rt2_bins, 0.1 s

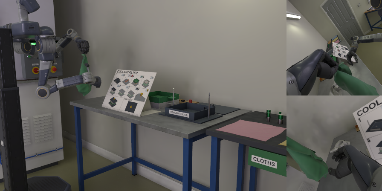R 438 -165 1032, 16 93 -34, 99 -17 0, 31, tips 15 23 125, 21 70 125, 4 69 125, -12 70 122, -28 72 109. L 479 2 1253, 1 -35 -94, -3 94 -35, 0, tips 18 -45 121, 22 -51 126, 5 -44 124, -12 -47 122, -27 -49 109. Base. Camera -647 -1868 1270, 68 71 -17, 72 -69 -1

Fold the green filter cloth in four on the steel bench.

0 125 128 128 128 128 128 171 128 128 128 128 128 128 128 128 128 128 128 128 128 128 128 125 128 128 128 128 127 255 128 128 128 128 128 128 128 128 128 128 128 128 128 128 128 132 128 128
